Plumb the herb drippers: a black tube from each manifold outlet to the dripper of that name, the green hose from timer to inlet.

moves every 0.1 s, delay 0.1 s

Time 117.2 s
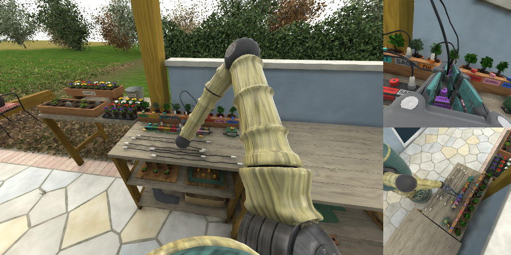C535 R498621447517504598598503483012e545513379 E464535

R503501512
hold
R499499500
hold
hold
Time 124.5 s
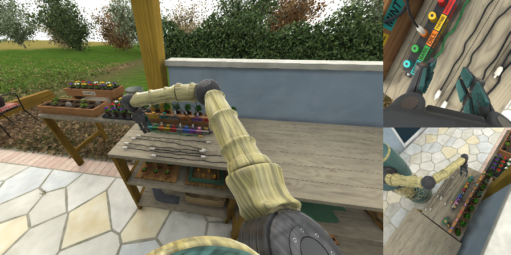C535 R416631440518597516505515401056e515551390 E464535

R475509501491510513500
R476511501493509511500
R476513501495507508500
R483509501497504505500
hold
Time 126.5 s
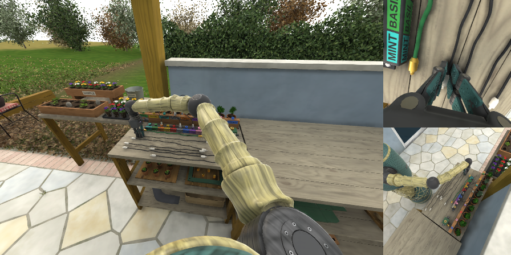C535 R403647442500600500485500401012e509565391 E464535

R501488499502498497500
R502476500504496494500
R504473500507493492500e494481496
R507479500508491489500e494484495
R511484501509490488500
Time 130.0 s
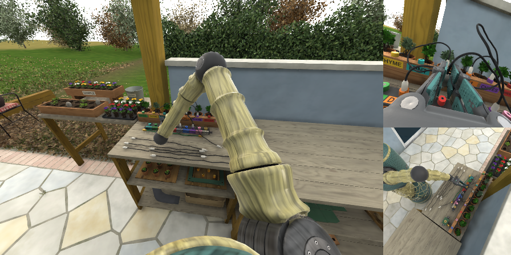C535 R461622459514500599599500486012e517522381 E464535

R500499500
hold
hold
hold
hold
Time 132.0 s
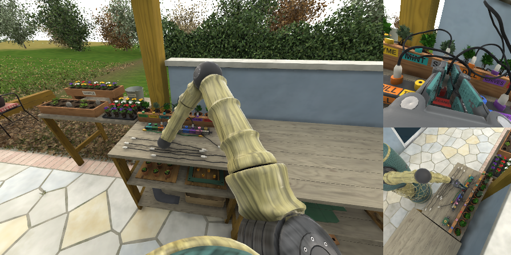C535 R464633461514499599599500486012e515531384 E464535

R500511500
R500516500499500501500
R500518500
R500518499499500500500
R500517499500499500500
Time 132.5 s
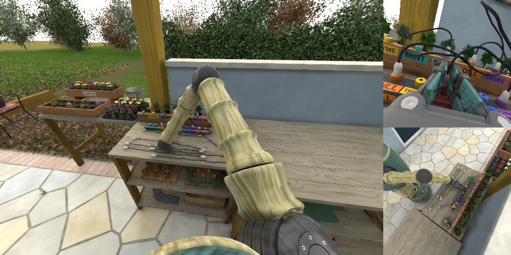C535 R464635462515496599599500485012e513534386 E464535

R500514500495499500500
R500512502489500501500
R500506501493500501500
R500500500500499500500e499495498
R499499499
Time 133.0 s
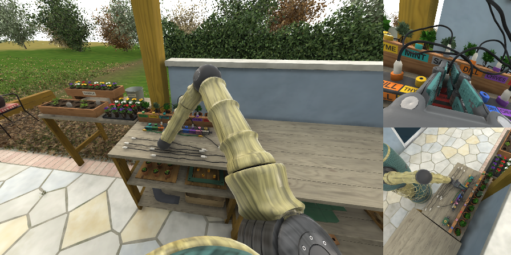C535 R464635462515499599599500485012e515533385 E464535

R499498499
R499498499500500500500
hold
R499498499501500500513
hold
R500499499500500500500
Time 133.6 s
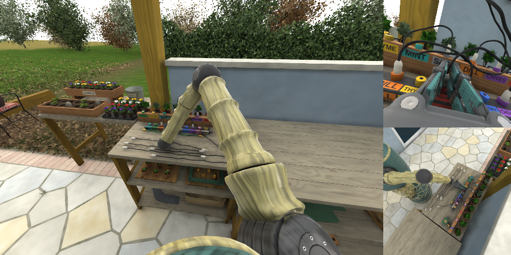C535 R464635461514499599599500486015e514532384 E464535

hold
R500500497500500500531
R497497483499499499500
R495492468497497498500
R495487468494492497500
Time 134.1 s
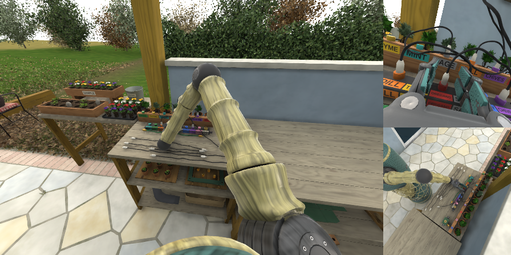C535 R464634456513500599599499487056e515529383 E464535

R496485477491488495500
R498485482489487494500
R499485483489487494500e525463484
R502484483489487494500e529463483
R508486483489487493500e534465483
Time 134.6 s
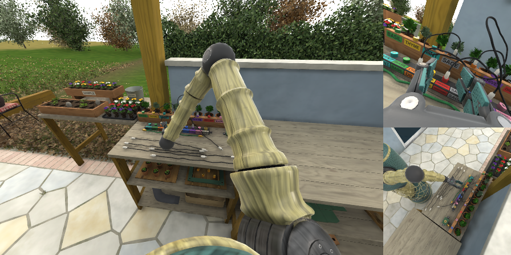C535 R462627445494515599599490508056e524514377 E464535

R515491486489487492500e538469483
R520496489489487492500e541474483
R522499491489487492500e541477483
R524500492489488492500e538479483
R525501492488488491500e534480481
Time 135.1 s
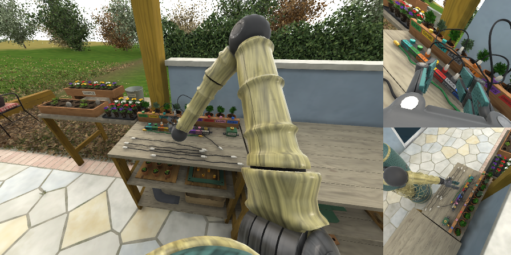C535 R470623437474538589592481535056e545498368 E464535

R526502493488488491500e529480480
R527502493489489490500e522480479
R528502492488490490500
R528502492488491489500
R529501492488492489500
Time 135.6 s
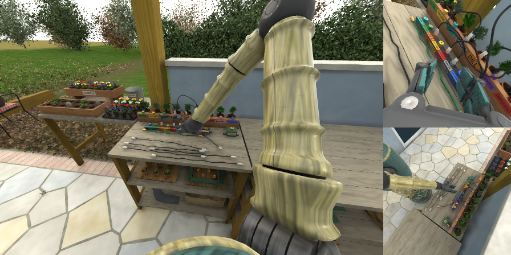C535 R485624433465561571577476559056e560488357 E464535

R530502492487493489500
R531502492487493488500
R532503492487494488500
R532502492486495488500
R533502491485497488500
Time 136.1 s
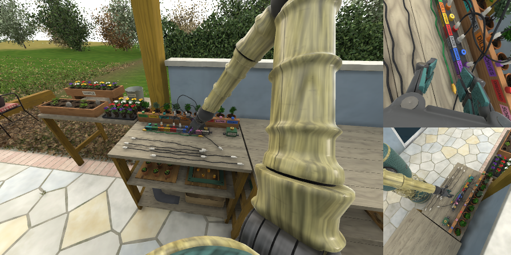C535 R503626428471582549562478575056e557477347 E464535

R533502492485498488500
R531504492485498488500
R529506492485499488500e466500502
R527508493484500489500e468505507
R525510494484500490500
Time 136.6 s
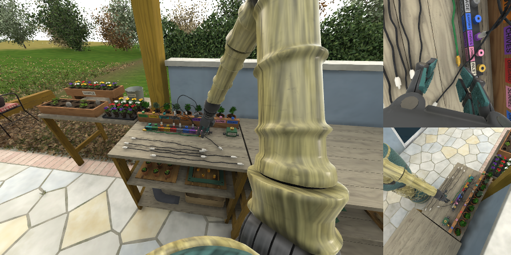C535 R521627423488597522554488583056e541473343 E464535

R523512494487501492500
R521512495490501494500
R514508496
hold
R500500499500500499500
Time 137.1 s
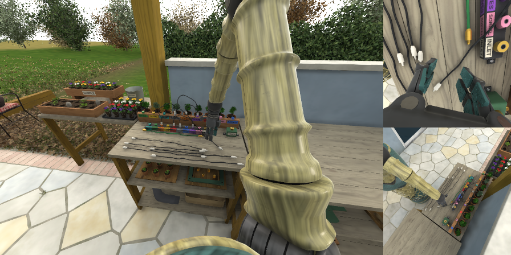C535 R533633420499600500554500584056e532478348 E464535

hold
R501501499500501500467
R510505493500508500500
R519508486500515500500
R523509483500518500500
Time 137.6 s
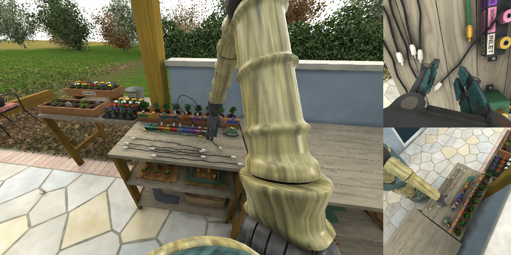C535 R535634419500600500559500581033e532478349 E464535

R523511483500519500500e505501502
R519518486500515500500e506506508
R513525490500510500500e505512513
R507524495500506499500e503513514
R502517498e501510512
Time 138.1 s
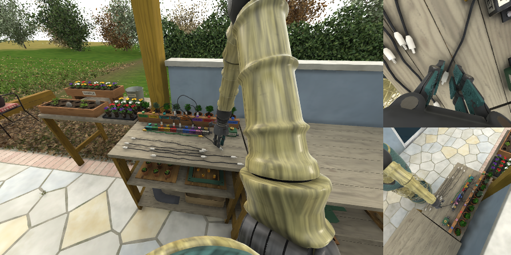C535 R545643411499600500580500560023e535481352 E464535

R499508499e500506507
Re500502502
R500502500500500500477
hold
hold
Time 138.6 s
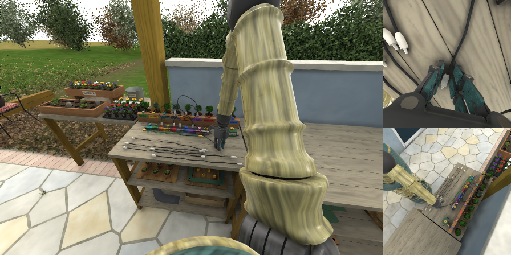C535 R546648411500600500581500559023e536484355 E464535

R500501499
hold
hold
hold
hold
R499488500503502501500
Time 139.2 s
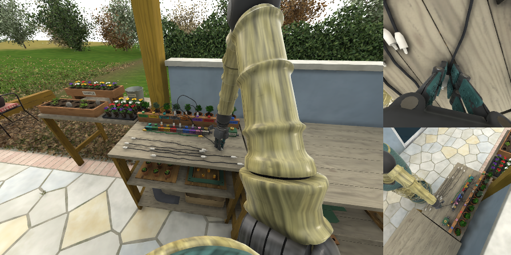C535 R546648410500600500581500559012e535484355 E464535

R499475501506506501500
R498472503509509502500
R496478504512512502500
R496483507514513502500
R496484509514513502500
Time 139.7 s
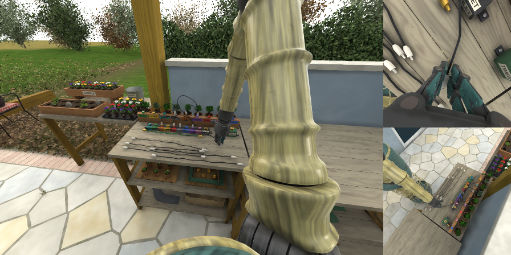C535 R545637412499599517589494545012e537476346 E464535

R494484511514512502500
R493484513515512501500
R492485515515512501500
R491486517515511500500
R491486517515510500500
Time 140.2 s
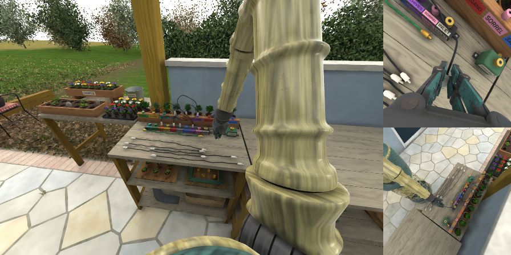C535 R542628420503590543597487520012e538470339 E464535

R490485517516510500500
R491484517517509500500e493500499
R491484518517509499500e491502501
R489484518517508499500e493503504
R490484519518506499500e493505506
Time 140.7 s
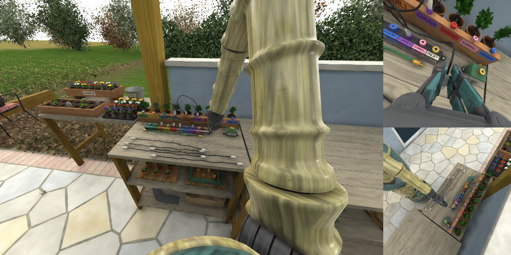C535 R537620430514573567599484497012e534470338 E464535

R490483519519505499500
R489483520519504500500e509509513
R490484521519502500500e523512519
R492486523519501500500e531517525
R494488525519499501500e543523530
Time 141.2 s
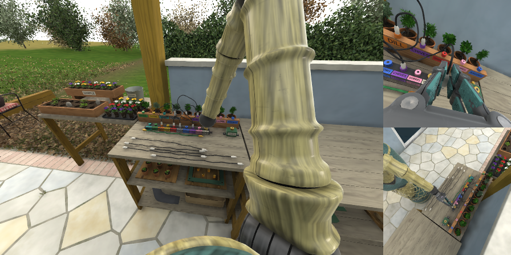C535 R531610441521546586598486484012e535474343 E464535

R495491524519498501500e548528532
R498494519516498501500e536527526
R500497515512498501500e529524520
R500498513510498501500e532524519
R501498513510498501500e536527519
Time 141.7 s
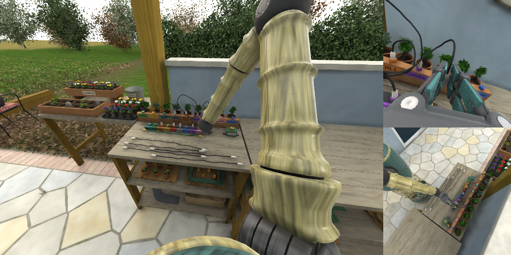C535 R530607452519520596598493482012e555486357 E464535

R502499518513497502500e543537522
R503501525516496503500e545545524
R505502534511497502500e528536520
R506503539504499501500e508521513
R502500528
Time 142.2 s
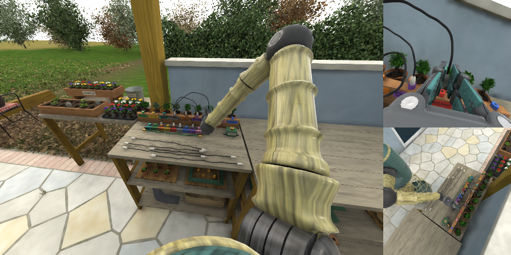C535 R531607466515500599599500485012e573505367 E464535

R500499513
R500498504
hold
hold
hold
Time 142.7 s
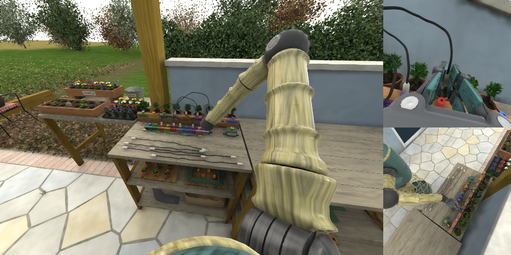C535 R533607472515500599599500485012e574507370 E464535

hold
hold
hold
R504517497503500500500e516524510
R507531495506500499500e520540518
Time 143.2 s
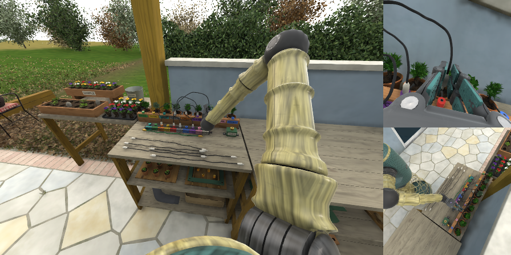C535 R533610472515499599599500485012e577511372 E464535

R507527500
R503514505
R500503503
R499500500
R498501501
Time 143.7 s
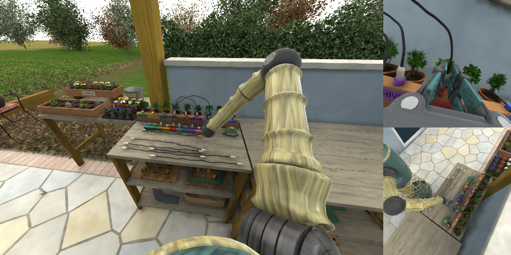C535 R534618472515495599599500485012e577519375 E464535

R497502503
R500507502
R503512500
R503518499
R502523500
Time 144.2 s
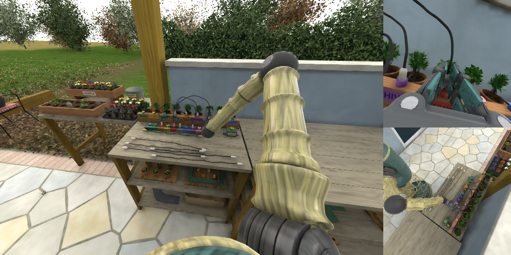C535 R535618474514492599599501486012e578522378 E464535

R503524499498500500500
R503521498498500500500
R503517500493500500500
R503513501488500501500e504490494
R503506501492500501500
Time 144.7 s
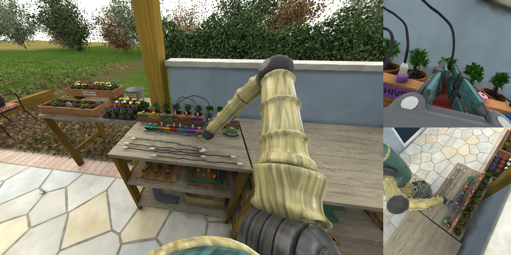C535 R535620475514492599599501486012e578525380 E464535

R502500499499500499500
R502499498
hold
hold
R499499499501500500500
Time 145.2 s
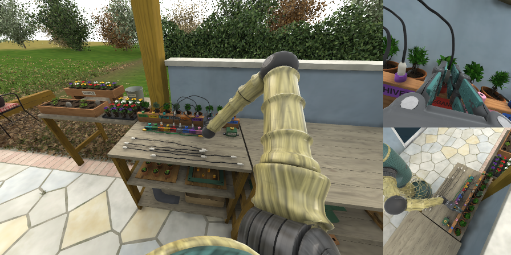C535 R535620473514495599599500486012e578522377 E464535

hold
R500500500
hold
hold
R500488499
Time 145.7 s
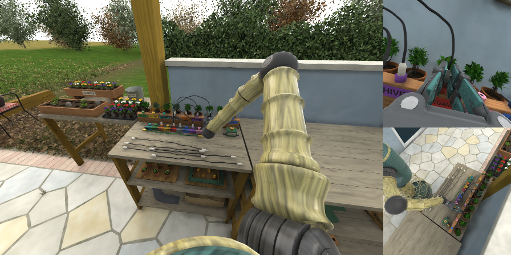C535 R535620473514494599599500486012e578522377 E464535

R500477498
R498475489e505481488
R496480479499500500500e503481488
R494489470496499499500e506480486
R495497465492498498500e507480484
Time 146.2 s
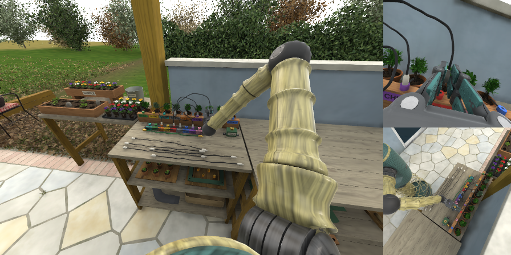C535 R534611465513498599599499487012e582512370 E464535

R496500468487496496500e507474479
R496501474484494495500e507470475
R496501476483494496500e505469474
R497503477482494496500e502469473
R499505477482493495500e500470473
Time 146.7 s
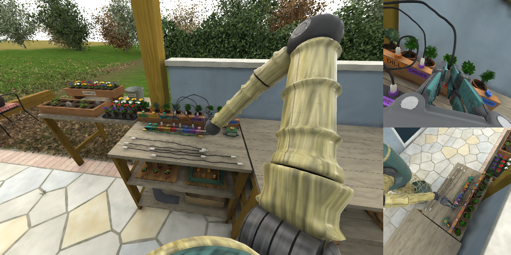C535 R532611450503526597599489499012e585496357 E464535

R501506477482493495500e497471474
R503508478482494496500e494473476
R505510480482494496500e490476478
R507511481483494495500
R508512481483494495500
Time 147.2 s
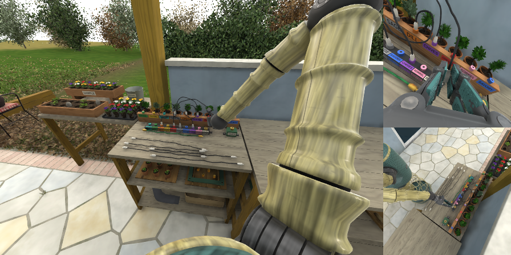C535 R534616440496553585598484515012e583485347 E464535

R508512481482494496500
R507512481482494496500
R507512481482494495500
R508513481482494495500
R508512481482494495500
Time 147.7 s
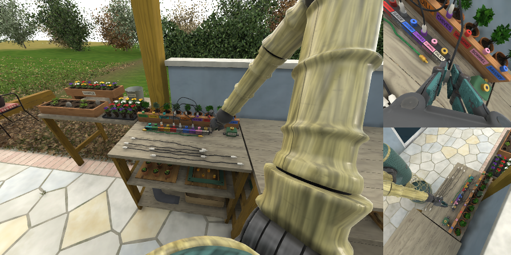C535 R538623429492578562593484532012e570475339 E464535

R508512481483494495500
R508513481483494495500
R508512481482494495500
R508512481482494495500
R507513482482493495500e465507511
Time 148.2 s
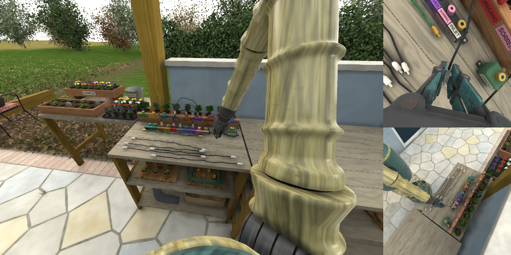C535 R543630418494595532588490547012e547471339 E464535

R507513485483493496500e469511515
R507514487483494496500e469514517
R504518490486495496500e477517520
R502522493490497497500
R502523496
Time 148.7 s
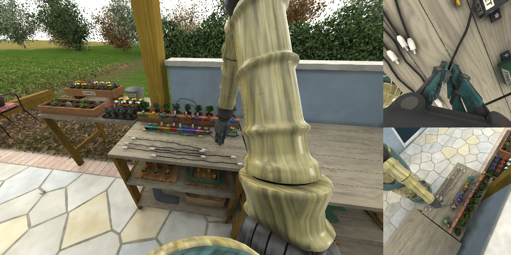C535 R546639411499600502581499558012e531477348 E464535

R501521499
R500512499
hold
hold
hold
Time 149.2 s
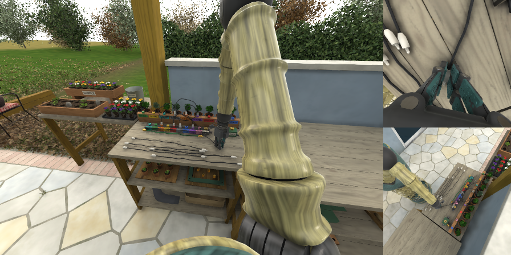C535 R546646410500600500581500559012e530483354 E464535

hold
hold
R500500500
R500500501
hold
hold
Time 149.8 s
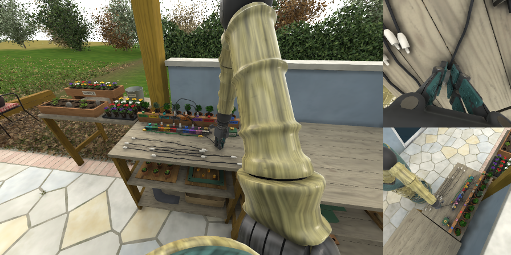C535 R546646411500600500581500559012e530483354 E464535

hold
R500499499500499500514
hold
hold
hold
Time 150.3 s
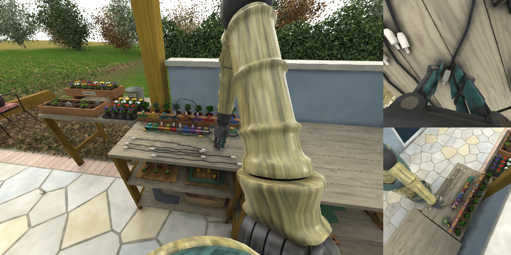C535 R546646411500600500580500559026e531483354 E464535

R499498500500500499530
R500491500
R500484499
R500480499
R499481500
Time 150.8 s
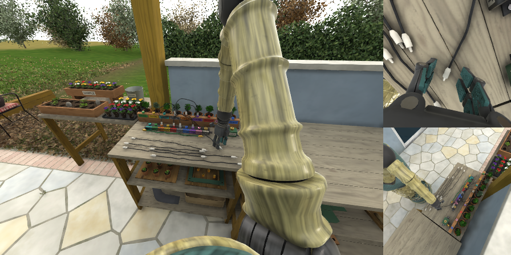C535 R546641411500600500580499559056e529481352 E464535

R499488500
hold
hold
hold
hold
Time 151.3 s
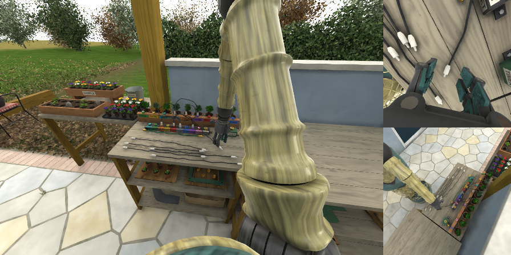C535 R546637411500600500580499559056e528478348 E464535

hold
hold
R499515505500504500467
R497529508500508500500e502521523
R498528506e504518520
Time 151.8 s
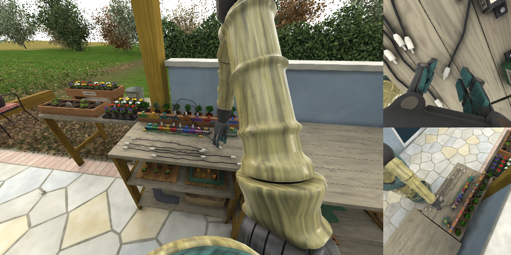C535 R546641412501600500583499556047e527480351 E464535

R500517502e503511512
R500505499e502504505
R499502498500500500490e501502502
R500502500500500500477e500501501
hold
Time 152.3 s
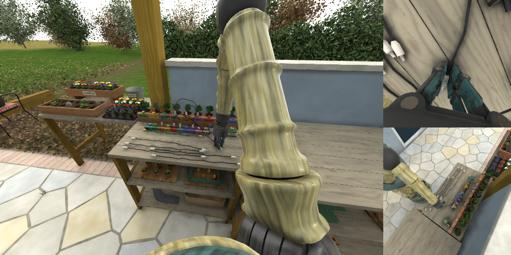C535 R546648413500600500584500554013e529485356 E464535

hold
R500502500500500500500
hold
hold
R500487501504501501500
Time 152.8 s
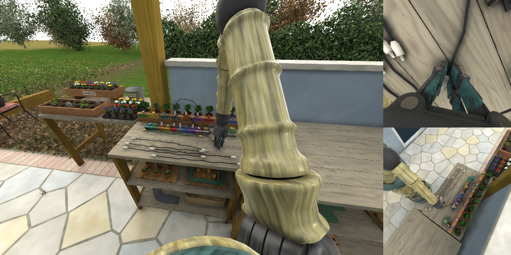C535 R545648413500600500585500553012e528485356 E464535

R499474502508503502500
R498470503513505503500
R496474506516506503500
R494478510517506503500
R493480514517506504500
